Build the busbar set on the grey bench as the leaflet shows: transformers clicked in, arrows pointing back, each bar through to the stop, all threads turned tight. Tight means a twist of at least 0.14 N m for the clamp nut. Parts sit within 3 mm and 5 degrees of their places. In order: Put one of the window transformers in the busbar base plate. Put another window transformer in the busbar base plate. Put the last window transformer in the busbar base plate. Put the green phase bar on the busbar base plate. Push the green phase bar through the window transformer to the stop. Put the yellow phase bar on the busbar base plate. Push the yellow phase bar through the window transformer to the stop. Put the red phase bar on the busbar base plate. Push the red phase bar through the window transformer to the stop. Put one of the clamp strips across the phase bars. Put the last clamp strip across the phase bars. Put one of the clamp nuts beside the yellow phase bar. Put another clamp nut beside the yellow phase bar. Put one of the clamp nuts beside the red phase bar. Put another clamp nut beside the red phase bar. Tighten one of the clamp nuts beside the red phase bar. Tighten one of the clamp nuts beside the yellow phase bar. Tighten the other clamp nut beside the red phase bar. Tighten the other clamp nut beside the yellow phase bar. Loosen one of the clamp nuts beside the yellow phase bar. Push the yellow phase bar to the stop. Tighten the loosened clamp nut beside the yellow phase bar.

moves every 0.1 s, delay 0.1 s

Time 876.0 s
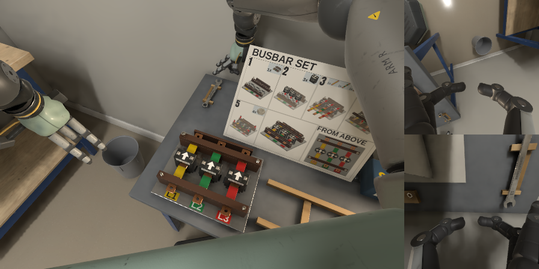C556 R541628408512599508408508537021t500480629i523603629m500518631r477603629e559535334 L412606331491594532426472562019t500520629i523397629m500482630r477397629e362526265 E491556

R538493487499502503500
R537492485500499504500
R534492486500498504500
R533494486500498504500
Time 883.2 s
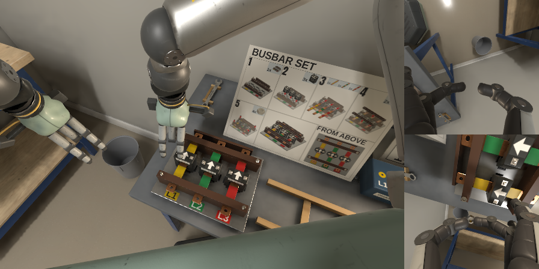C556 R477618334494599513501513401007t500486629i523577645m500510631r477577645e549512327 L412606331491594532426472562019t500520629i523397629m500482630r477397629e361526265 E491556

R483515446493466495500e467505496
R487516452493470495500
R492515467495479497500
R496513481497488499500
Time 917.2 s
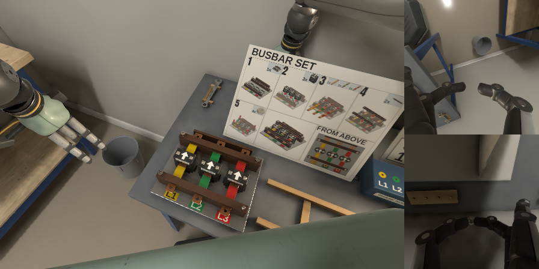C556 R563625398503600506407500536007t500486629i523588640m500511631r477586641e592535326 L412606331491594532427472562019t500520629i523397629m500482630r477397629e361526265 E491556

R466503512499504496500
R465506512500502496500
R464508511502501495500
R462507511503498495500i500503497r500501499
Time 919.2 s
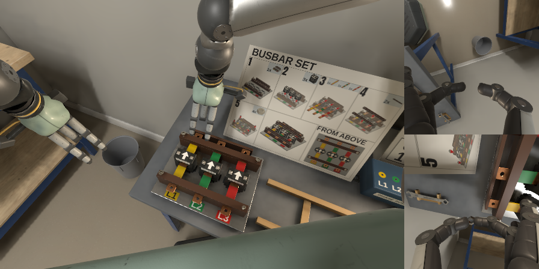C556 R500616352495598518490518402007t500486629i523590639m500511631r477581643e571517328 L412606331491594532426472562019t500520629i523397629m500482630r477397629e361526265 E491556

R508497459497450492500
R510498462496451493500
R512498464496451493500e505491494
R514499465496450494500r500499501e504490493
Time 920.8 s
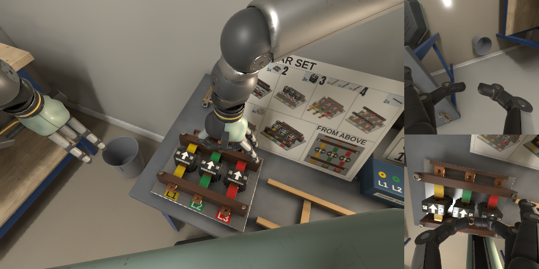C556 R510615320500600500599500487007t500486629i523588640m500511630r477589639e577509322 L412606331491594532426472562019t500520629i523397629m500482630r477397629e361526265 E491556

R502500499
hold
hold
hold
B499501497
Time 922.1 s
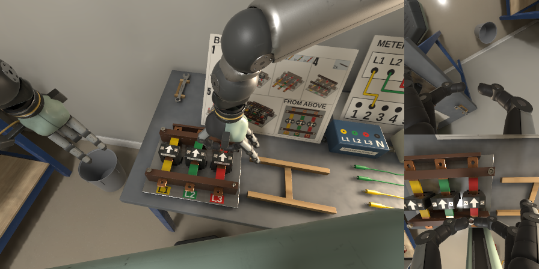C556 R511615320500600500599500487007t500486629i523590639m500511630r477590639e577509322 L412606331491594532426472562019t500520629i523397629m500482630r477397629e361526266 E491556

B486527433
B487523441
B489519451
B492514465
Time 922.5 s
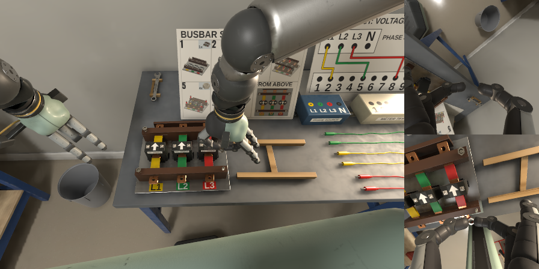C556 R511615320500600500599500487007t500486629i523590639m500511630r477590639e576509325 L412606331491594532426472562019t500520629i523397629m500482630r477397629e362526264 E491556

B496508479
hold
hold
hold
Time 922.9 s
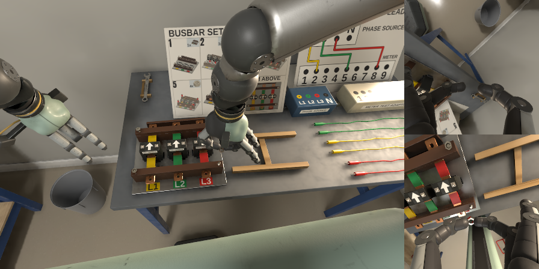C556 R511615320500600500599500487007t500486629i523590639m500511630r477590639e577509322 L412606331491594532426472562019t500520629i523397629m500482630r477397629e362526266 E491556

R501499499
hold
hold
hold
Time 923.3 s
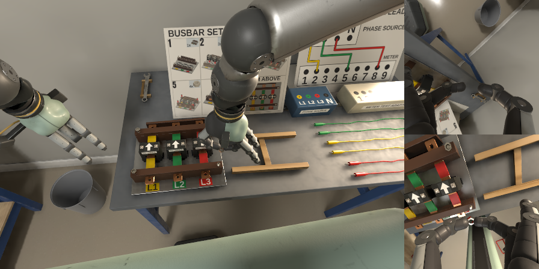C556 R511615320500600500599500487007t500486629i523590639m500511630r477590639e577509322 L412606331491594532426472562019t500520629i523397629m500482630r477397629e361526265 E491556

hold
R501503499500486500500 L512505494498498499500e507491509
R501507498500471500500 L524511488495496498500e516480518
R501510497500461501500 L533515483493495497500e522478525
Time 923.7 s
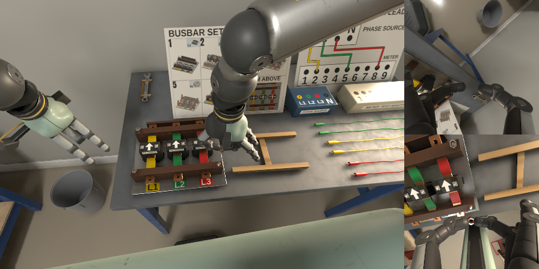C556 R511616320501600500600499502007t500486629i523590639m500511630r477590639e577509322 L415608330492595530425475561019t500520629i523397629m500482630r477397629e363525267 E491556

R501512497501455501500 L538518480491494497500
R501512497501452501500t500503499i500499500m500496498r500498501 L540519479490494497500
R500512497500452500500t500503498i500498501m500495497r500497501e493504504 L540520479490494496500
R500512497500454500500t500504498i500496502m500494497r500496502e493501503 L540520480491493496500
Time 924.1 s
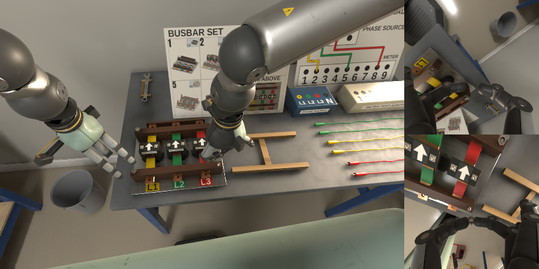C556 R510621319500600500577500563007t500486629i523589639m500511630r477589639e574510324 L431616321494598516419486557019t500520629i523397629m500482630r477397629e372518279 E491556

R500511497501457501500i500494503r500494503e494502502 L538519480491493496500
R501511497501469501500i500493504r500494503 L534517482492495496500
R500510498500483500500i500493503r500494503 L528513486494496497500
R500506499500493500500m500495498 L519509489496497498500
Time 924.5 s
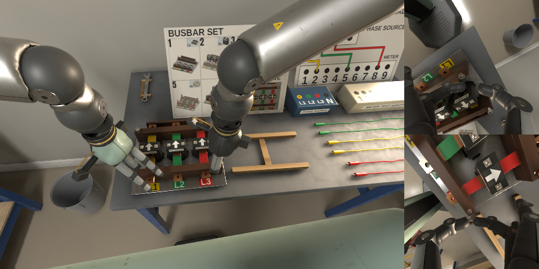C556 R510626318500600500534500594007t500486629i523583643m500511630r477582642e572511325 L446624313498600504414497550019t500520629i523397629m500482630r477397629e382521292 E491556

R500502499500498500500t500502499i500501500m500497499r500501500 L511505494498498498500
Ri500506497r500505498 L505502497
Ri500507496r500507497
Ri500506496r500506497
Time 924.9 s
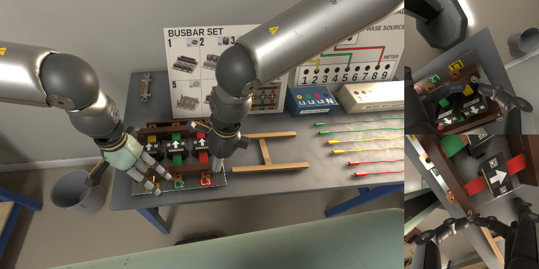C556 R510627318500600500530500595007t500486629i523585642m500511631r477585642e571512326 L451626311500600501412500548019t500520629i523397629m500482630r477397629e386523296 E491556

hold
Ri500504498r500503498
L500499499
L499499499
hold
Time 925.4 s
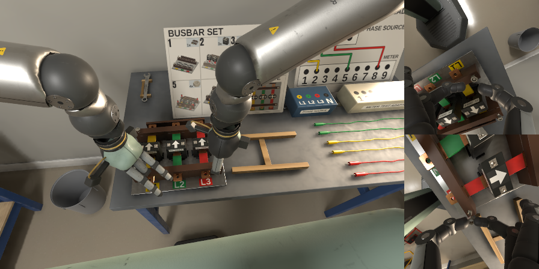C556 R510627318500600500530500595007t500486629i523590638m500511631r477590639e571512326 L451626311500600501412500548019t500520629i523397629m500482630r477397629e386523296 E491556

hold
hold
R500500499
R499502498
R497504498
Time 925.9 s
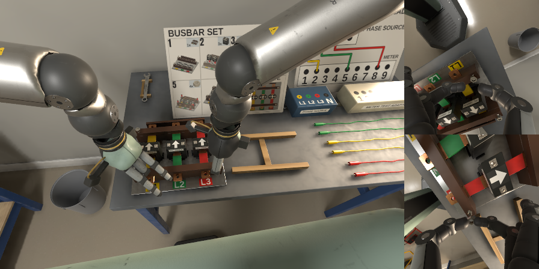C556 R510628318500600500531500595007t500486629i523590638m500511631r477590639e571512326 L450626311500600501412500548019t500520629i523397629m500482630r477397629e385523296 E491556

R497504498
R499503498
R500504499
R500504499
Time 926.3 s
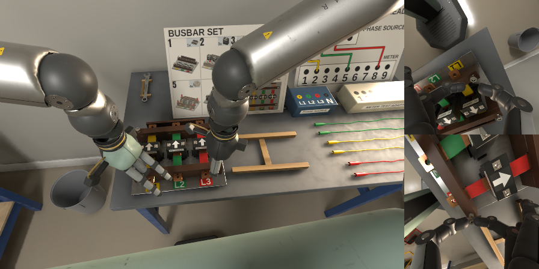C556 R509629317500600500531500595007t500486629i523590638m500511631r477590639e569514327 L451626311500600501412500548019t500520629i523397629m500482630r477397629e386523296 E491556

R500504499
R501504499
R501503499
R500499499m500496498
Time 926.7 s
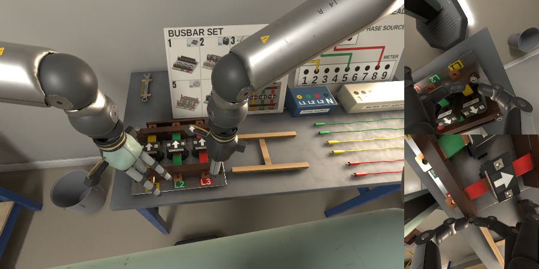C556 R509631318500600500530500595007t500486629i523590638m500511630r477590639e569515327 L451626311500600501412500548019t500520629i523397629m500482630r477397629e386523296 E491556

hold
Rt500503499i500498501r500499501
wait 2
Rr500501499
R501500499500502500500t500503498m500494497 L500502499
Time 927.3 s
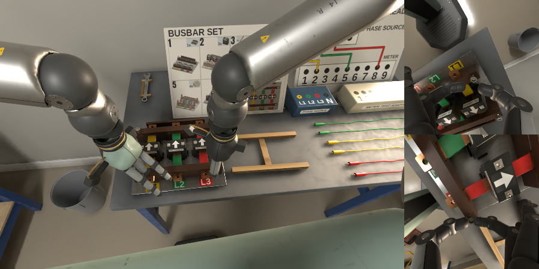C556 R509631318500600500530500595007t500486629i523589639m500511631r477590639e569515327 L450626311500600501412500548019t500520629i523397629m500482630r477397629e386523296 E491556

R501500499500508500500t500504498i500496502m500493497r500499500 L499509501
R501500499500519500500i500495503m500493496r500496502 L498514501500501500500
R501500500500538500500i500495503r500494504 L499514500
R502500500500553500500i500495503r500493504e503507502 L500510499
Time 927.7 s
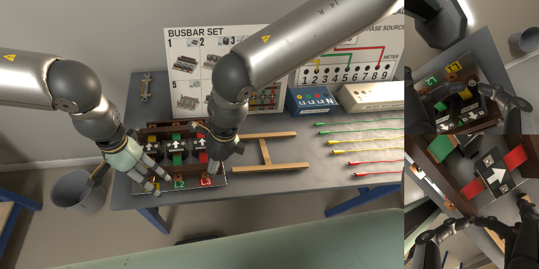C556 R509631318500600500550500587007t500486629i523585641m500511631r477588640e569516327 L450631311500600501413500549019t500520629i523397629m500482630r477397629e386526297 E491556

R502500500500559500500t500505497i500495503m500491495r500494503
R502500499500560499500t500506496i500496502m500490494
R502500499500560499500t500507496i500497502m500489494r500497501e502507502
R502500499499560500500t500508496i500498501m500488493r500497501
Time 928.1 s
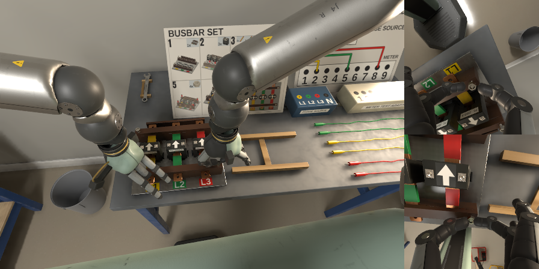C556 R510631318500600500599500517007t500486629i523580644m500511630r477581644e571519329 L450633311500600501413500549019t500520629i523397629m500482630r477397629e386528298 E491556

R502500499499560500500t500509495m500486492
R501500499500560500500r500498501e502506502
R501500499500560499500i500499500
R501500498500560499500
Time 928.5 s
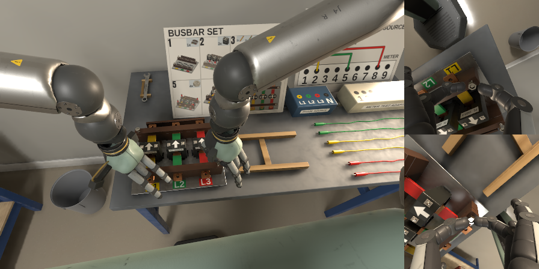C556 R510631317500600500575500433007t500486629i523578645m500511631r477578645e573522329 L450632311500600501413500549019t500520629i523397629m500482630r477397629e386528298 E491556

R501500498499559500500e502507501
R501500498499560500500
R501500498500561500500
R501500499500560500500e503508502
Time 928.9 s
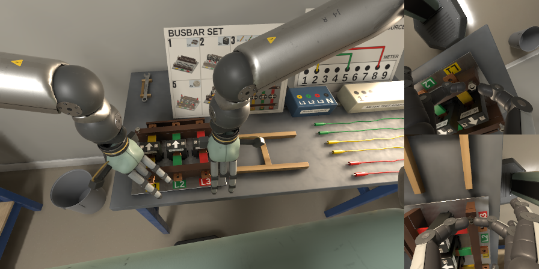C556 R510631317500600500495500400007t500487629i523577645m500511631r477578645e574524330 L450632311500600501413500549019t500520629i523397629m500482630r477397629e386528298 E491556

R500500499499560500500
R500500499499550500500e501505501 L501500499
R501500499500528500500
hold
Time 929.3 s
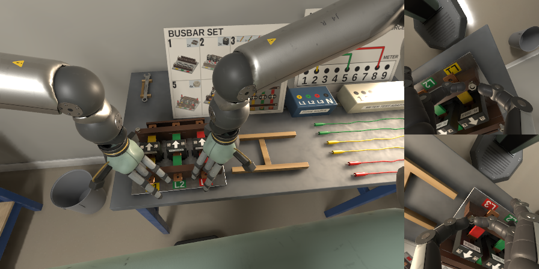C556 R510631317500600500425500434007t500487629i523577645m500511631r477578645e575527331 L450633311500600501413500549019t500520629i523397629m500482630r477397629e386528298 E491556

hold
R500502500500498500500t500507496m500488493
R500503501500496500500t500503498m500494497
R500503501500492500500t500499500m500500501
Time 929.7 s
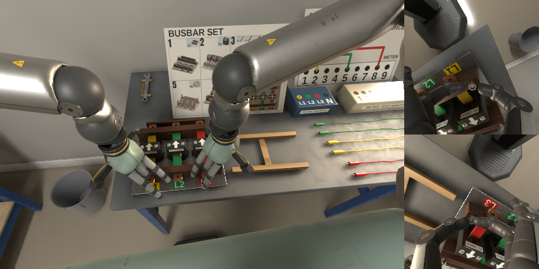C556 R510631317500600500425500434007t500487629i523577645m500511631r477578645e574527331 L450633311500600501413500549019t500520629i523397629m500482630r477397629e386528298 E491556

R500503501500485500500
R500503501500470500500m500501500
R501502500500457500500t500498500m500501500e497496499
R501501499501450500500t500497500m500502500
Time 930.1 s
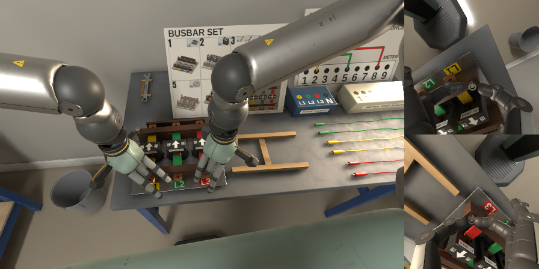C556 R509632317500600499450500413009t500486629i523577645m500513630r477578645e574527331 L450633312500600501413500549019t500520629i523397629m500482630r477397629e386528298 E491556

R501500498501447500500t500495501m500504501
R501500498500446501500t500497500e497494498
R501500499500446501500i500502499r500502499
R501499499501446500500i500512494m500501500r500512493
